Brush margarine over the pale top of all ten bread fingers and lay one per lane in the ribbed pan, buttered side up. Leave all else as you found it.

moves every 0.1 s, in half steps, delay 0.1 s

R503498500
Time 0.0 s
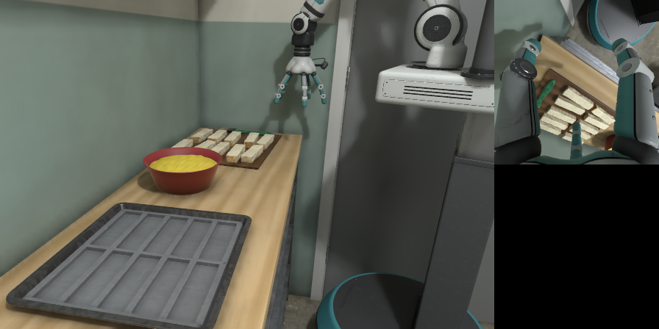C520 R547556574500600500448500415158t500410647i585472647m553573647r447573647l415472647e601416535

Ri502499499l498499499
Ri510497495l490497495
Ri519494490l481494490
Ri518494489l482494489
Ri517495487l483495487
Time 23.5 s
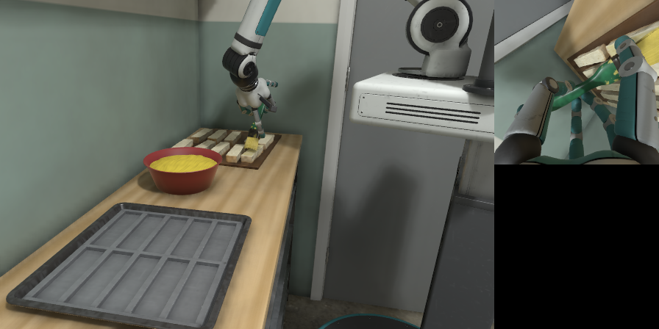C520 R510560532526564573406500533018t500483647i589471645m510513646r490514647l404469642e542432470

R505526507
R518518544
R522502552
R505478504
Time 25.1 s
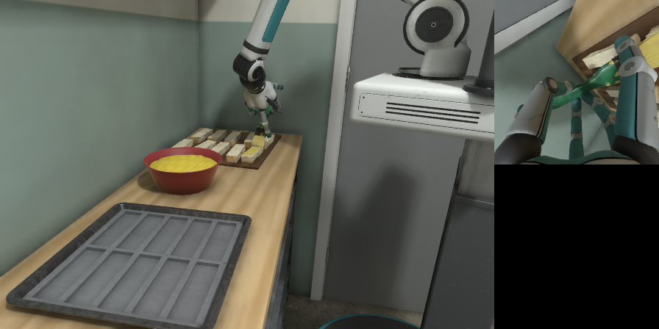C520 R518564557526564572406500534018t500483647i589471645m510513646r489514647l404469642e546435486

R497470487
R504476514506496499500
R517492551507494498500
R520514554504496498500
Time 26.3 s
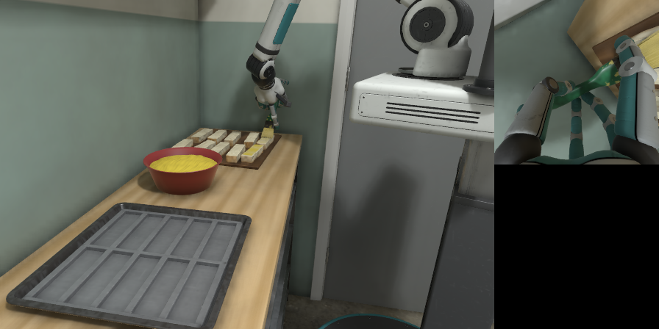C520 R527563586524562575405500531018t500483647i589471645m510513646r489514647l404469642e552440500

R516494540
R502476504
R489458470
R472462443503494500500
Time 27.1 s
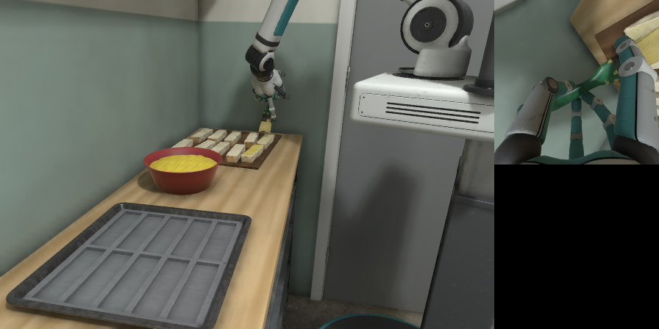C520 R519555575518559578403499523018t500483647i589471645m510513647r489514647l404469642e551433489

R444482414504486498500
R444482414503486500500t500530478m504479490r498476488
R446482415504486501500
R444482417506486499500
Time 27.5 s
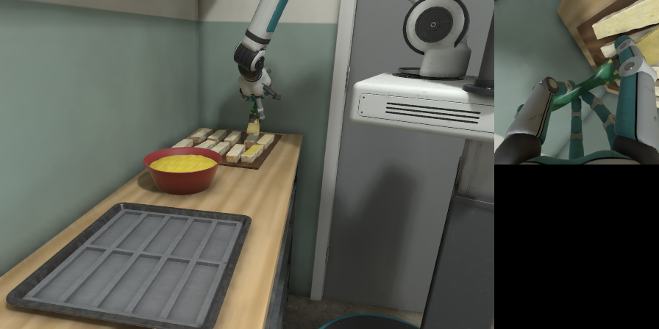C520 R504551554508556582401499511018t500483647i589471645m510513647r489514647l404469642e548430478

R444482417506486499500
R444482417504486501500
R446484415504486501500
R446482415506484499500
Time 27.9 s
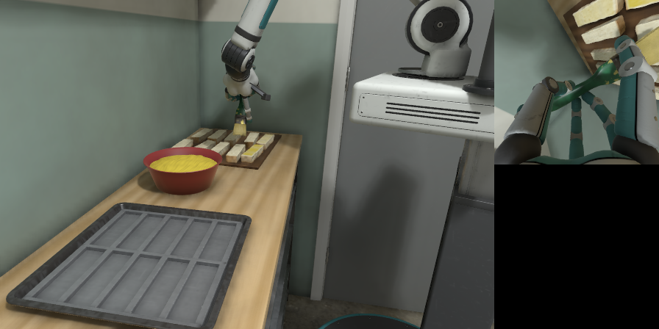C520 R493548538501553585400499502018t500483647i589471645m510513646r489514647l404469642e545429467

R443482416504484498500
R444482417503486500500
R444482417504486501500
R446484415504486501500
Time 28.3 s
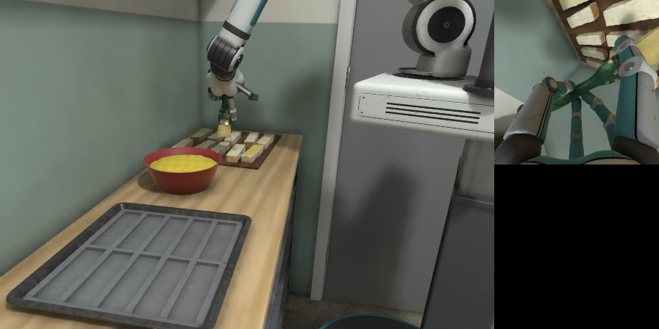C520 R480544519491550586400500490018t500483647i589471645m510513646r489514647l404469642e543429457

R446488415503486500500
R448492415503484500500
R447494414503484500500
R450498414502484501500
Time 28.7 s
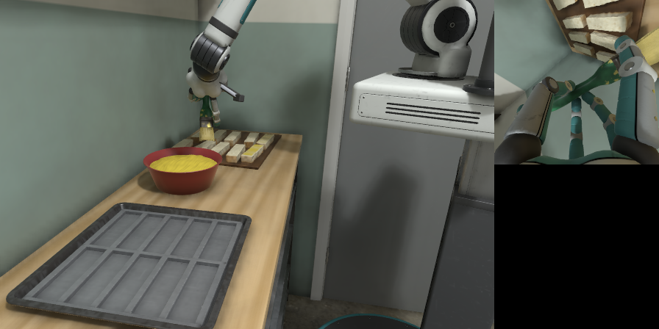C520 R468542500482547586402500479018t500483647i589471645m510513646r489514647l404469642e540431448

R453502416500484500500
R462502430500488500500
R473502448499490502500
R486500473
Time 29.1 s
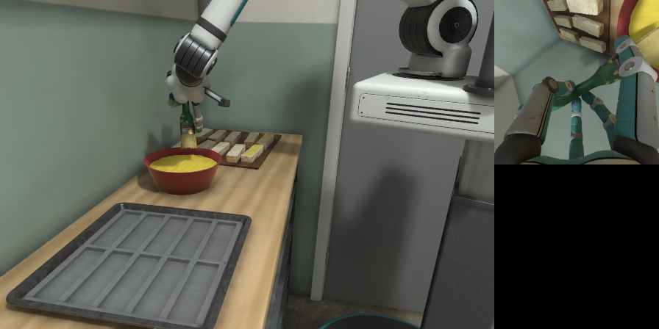C520 R458543483474547584405501470018t500483647i589471645m510513646r489514647l404469642e538434440

hold
hold
hold
R502524501
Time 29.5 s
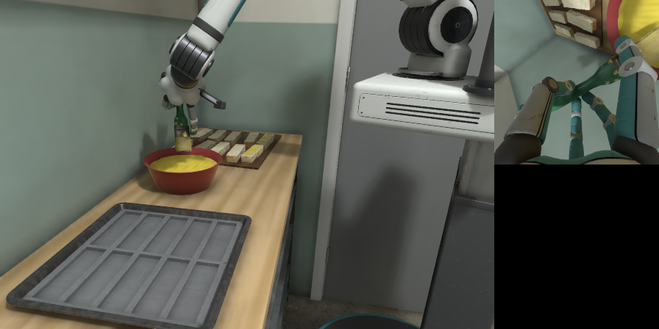C520 R456543481472547584405500468018t500483647i589471645m510513646r489514647l404469642e538434440

R502550501
R502552501
R502536501
R503520503
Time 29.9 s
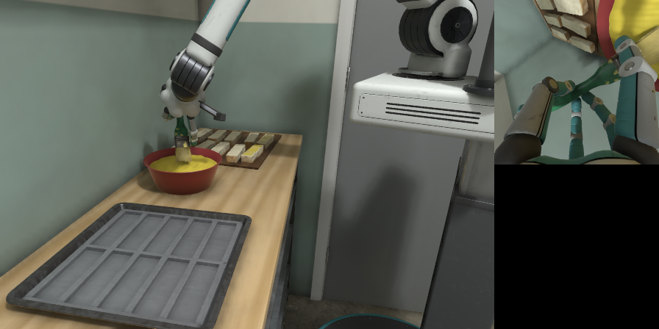C520 R456552481472547584405500468018t500483647i589471645m510513646r489514647l404469642e532440439

R502508504
R500502513
R496500523
R494496532
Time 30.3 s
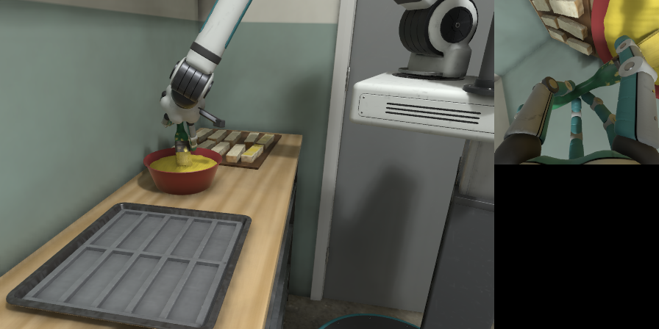C520 R455554484472547583405500468018t500483647i589471645m510513646r489514647l404469642e531441441

R493490533
R494474526
R499458517502500501500
R510446516502502501500
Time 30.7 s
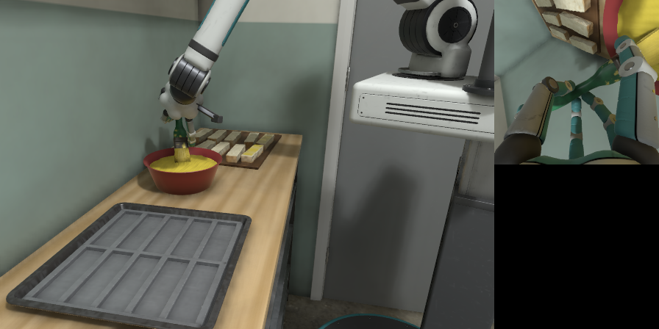C520 R453551489472547583405500468018t500483647i589471645m510513646r489514647l404469642e533439444

R525444521502504501500
R550458531500510500500
R573478540498518499500
R581492544496524499500
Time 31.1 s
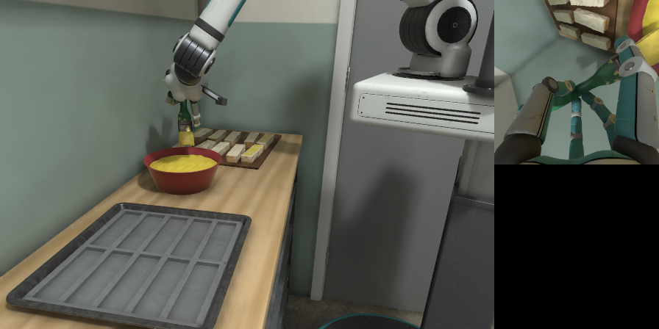C520 R461541495476547585404500473018t500483647i589471645m510513646r489514647l404469642e540431447

R575496544490528499500
R558498540487530500500
R541498535484530500500
R531498528483530499500
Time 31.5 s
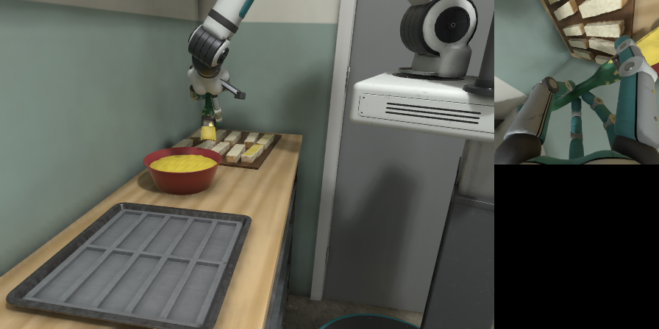C520 R475541504494554584400499493018t500483647i589471645m510513646r489514647l404469642e544428452

R525498526483528499500
R522498521486522501500
R516498516489516501500
R511498509
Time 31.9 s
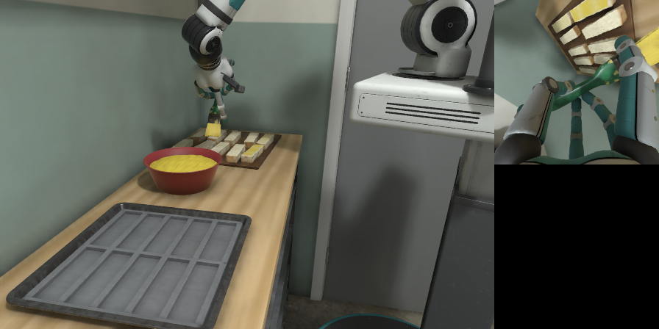C520 R480542508509563577401499512018t500483647i589471645m510513646r489514647l404469642e545427455

R505498504498504499500
hold
Rm505479491
R505500504
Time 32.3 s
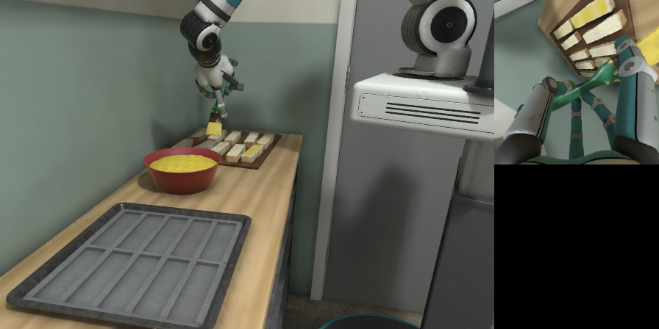C520 R481542509512564576401500515018t500483647i589471645m510513646r489514647l404469642e544427456

R516510521500502500500
R529520540500504500500
R539530556500506500500
R543536564500506503500
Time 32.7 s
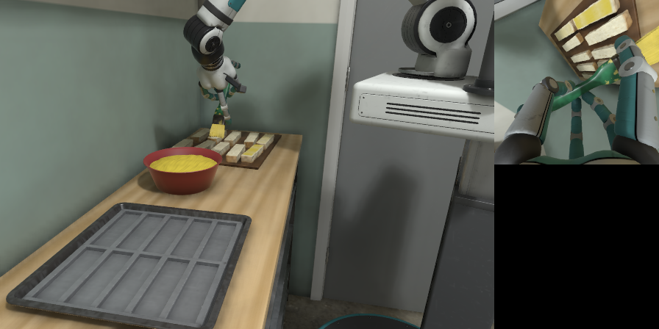C520 R485545515513564575401501517018t500483647i589471645m511513646r490514647l404469642e543428460

R544540566500506500500
R541544560500506500500
R528550542
R516554524
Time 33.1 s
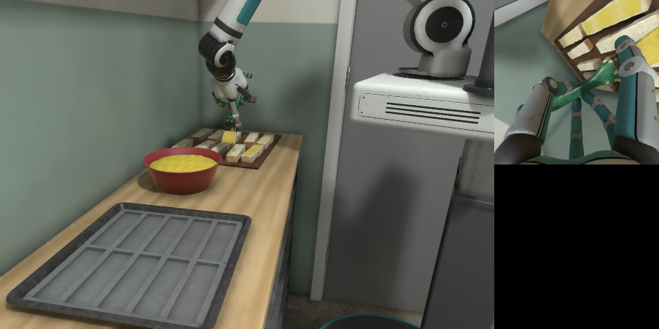C520 R494556529517564575402500522018t500483647i589471645m511513646r490514647l404469642e540433467

R511546517
R509534520
R510516535
R514504548
